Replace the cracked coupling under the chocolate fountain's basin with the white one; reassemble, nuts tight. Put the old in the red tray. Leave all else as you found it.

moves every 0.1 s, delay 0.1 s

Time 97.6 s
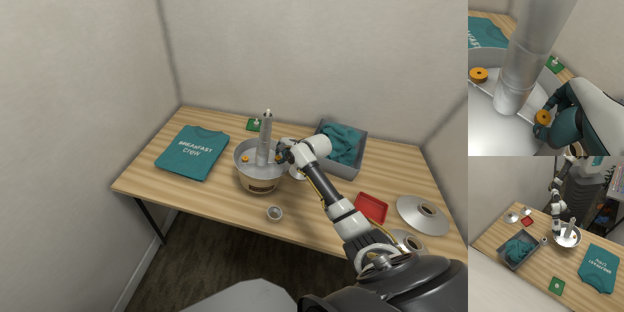C546 R547650396479598507470487595012t518528624i515565625m506544566r490540559l479540554e580615291 E477546

R500498500503457496500
R500498500503457496500t497517495i503483494m500501498l500501498
R499498500504460497500t497513496i502487496
R499498500503470498500t499504499i501495499m500500501l501500500
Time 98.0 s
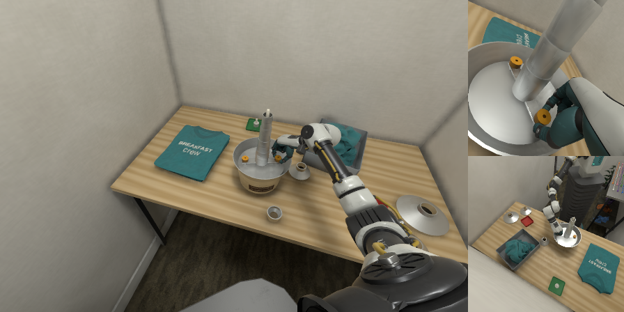C546 R547650396483599500423487562012t518528624i515565625m506545563r490541557l478541552e578607303 E477546

Rt500498500i500501500r500500501l500499501
R500498499499509501500t500497500i500503500
R500499498497530502500t500496500i500503500
R501499497497541503500t500497500
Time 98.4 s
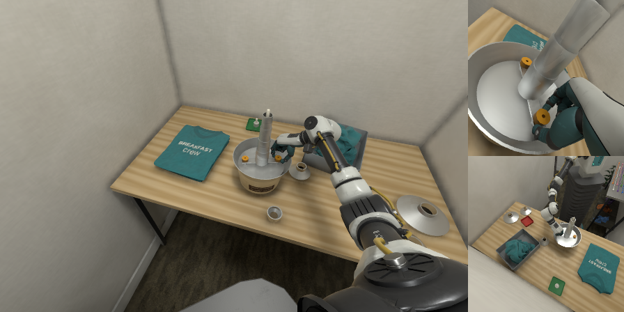C546 R547650396483599500423487562016t518525624i515568625m506544565r490541558l478541553e577606305 E477546

R499498497497542505500t500498500l500500501
R498497497498541506500t499499500i500502500m500499504r500499504l501499502
R498498498499542505500t498499500m500500506l501498503
R498499498499545505500m500500506l501498503
